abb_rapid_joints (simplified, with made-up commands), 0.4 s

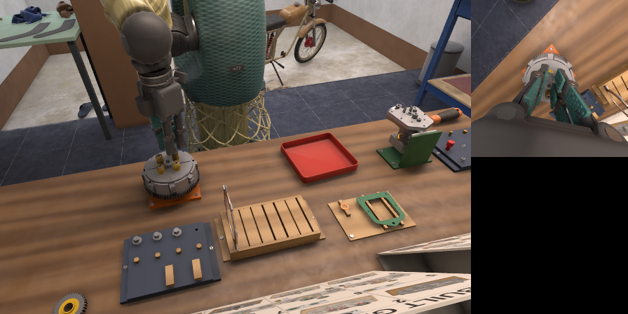R joints 156 24 12 104 -31 -59 79, 708 -306 123, -1 1 -100, 87 49 0, 15. Torso joints 455. Base. Camera 1266 -307 529, -73 19 -65, 29 96 -4
MoveAbsJ [155.9,24.1,11.6,103.8,-30.6,-59.3,78.9], v10, fine, tool0;
g_MoveTo 15.0;
Set_torso [455.2];
Set_base [0.0,0.0,0.0];

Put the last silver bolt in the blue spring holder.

MoveAbsJ [157.1,13.3,1.8,103.9,-15.7,-54.4,116.7], v150, fine, tool0;
Set_base [0.1,0.1,0.0];
